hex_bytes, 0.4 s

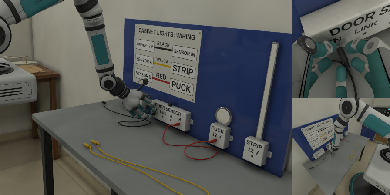R 38 442 1250, 73 62 28, -34 69 -64, 33, tips 0 -25 147, 23 -8 147, 14 20 147, -14 20 147, -23 -8 146. Base. Camera 1301, 2 29 96, 100 -5 0

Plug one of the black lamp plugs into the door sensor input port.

7FF8067FC800800800E128008348018187F58007C07A380383A78C7F77E27F47FD800800800
